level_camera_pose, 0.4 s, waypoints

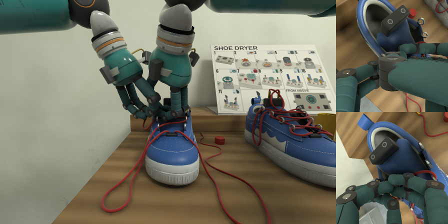R -16 60 337, -17 84 52, 74 46 -50, 0, tips 0 -7 130, 12 3 130, -12 4 131. L -42 68 328, 42 89 18, 64 -16 -75, 0, tips 0 7 129, 12 -6 131, -12 -4 130. Base. Head 0 10. Camera 158, 0 17 98, 100 0 0
R496515334483584552574546450000t500500500i500500500m500500500 L490517332542589518564484425000t500500500i500500500m500500500 B500500500 E500500

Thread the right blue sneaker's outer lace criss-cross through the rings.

Rt500503498i500499500m500496498 L489517332542589518564484425005t500504500i500495500m500493501 E501500
